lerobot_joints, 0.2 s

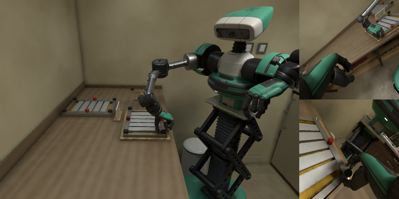R joints 85 20 -98 71 115 -100 -128, 427 -72 47, 0 1 -100, -100 1 0, 39, tips 14 20 124, 24 74 125, 6 74 125, -10 40 62, -21 39 56. L joints 70 115 -46 136 114 -62 -2, 327 310 284, -1 0 -100, -88 48 1, 16, tips 15 -31 125, 23 -62 126, 7 -62 126, -10 -40 66, -21 -39 59. Torso joints 302. Base. Camera 944 625 573, -49 -79 -38, -86 52 3
{"right_j1.pos": 85.5, "right_j2.pos": 19.7, "right_j3.pos": -98.0, "right_j4.pos": 70.5, "right_j5.pos": 115.2, "right_j6.pos": -100.2, "right_j7.pos": -128.3, "right_grip.pos": 40, "right_thumb_x.pos": 14.1, "right_thumb_y.pos": 20.1, "right_thumb_z.pos": 124.0, "right_index_x.pos": 23.9, "right_index_y.pos": 74.3, "right_index_z.pos": 125.1, "right_middle_x.pos": 6.3, "right_middle_y.pos": 73.5, "right_middle_z.pos": 125.0, "right_ring_x.pos": -10.0, "right_ring_y.pos": 40.1, "right_ring_z.pos": 61.8, "right_little_x.pos": -21.3, "right_little_y.pos": 39.1, "right_little_z.pos": 55.9, "left_j1.pos": 70.2, "left_j2.pos": 114.5, "left_j3.pos": -45.8, "left_j4.pos": 136.1, "left_j5.pos": 114.4, "left_j6.pos": -61.7, "left_j7.pos": -1.7, "left_grip.pos": 16, "left_thumb_x.pos": 15.5, "left_thumb_y.pos": -31.2, "left_thumb_z.pos": 124.8, "left_index_x.pos": 23.3, "left_index_y.pos": -61.5, "left_index_z.pos": 125.7, "left_middle_x.pos": 6.7, "left_middle_y.pos": -62.0, "left_middle_z.pos": 125.6, "left_ring_x.pos": -10.0, "left_ring_y.pos": -40.0, "left_ring_z.pos": 65.9, "left_little_x.pos": -21.5, "left_little_y.pos": -39.2, "left_little_z.pos": 59.1, "t1.pos": 301.9, "forward.pos": 0.0, "left.pos": 0.0, "turn_left.pos": 0.0}

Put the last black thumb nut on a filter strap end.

{"right_j1.pos": 85.6, "right_j2.pos": 19.7, "right_j3.pos": -97.9, "right_j4.pos": 70.6, "right_j5.pos": 115.2, "right_j6.pos": -100.3, "right_j7.pos": -128.2, "right_grip.pos": 40, "right_thumb_x.pos": 14.9, "right_thumb_y.pos": 20.0, "right_thumb_z.pos": 124.1, "right_index_x.pos": 23.8, "right_index_y.pos": 74.0, "right_index_z.pos": 125.1, "right_middle_x.pos": 6.3, "right_middle_y.pos": 73.2, "right_middle_z.pos": 124.9, "right_ring_x.pos": -10.1, "right_ring_y.pos": 40.1, "right_ring_z.pos": 63.3, "right_little_x.pos": -20.8, "right_little_y.pos": 38.2, "right_little_z.pos": 58.0, "left_j1.pos": 70.2, "left_j2.pos": 114.5, "left_j3.pos": -45.8, "left_j4.pos": 136.1, "left_j5.pos": 114.4, "left_j6.pos": -61.7, "left_j7.pos": -1.7, "left_grip.pos": 16, "left_thumb_x.pos": 15.3, "left_thumb_y.pos": -31.4, "left_thumb_z.pos": 125.0, "left_index_x.pos": 23.3, "left_index_y.pos": -61.5, "left_index_z.pos": 125.7, "left_middle_x.pos": 6.7, "left_middle_y.pos": -62.0, "left_middle_z.pos": 125.7, "left_ring_x.pos": -10.0, "left_ring_y.pos": -40.0, "left_ring_z.pos": 65.9, "left_little_x.pos": -21.2, "left_little_y.pos": -39.2, "left_little_z.pos": 58.5, "t1.pos": 301.9, "forward.pos": 0.0, "left.pos": 0.0, "turn_left.pos": 0.0}
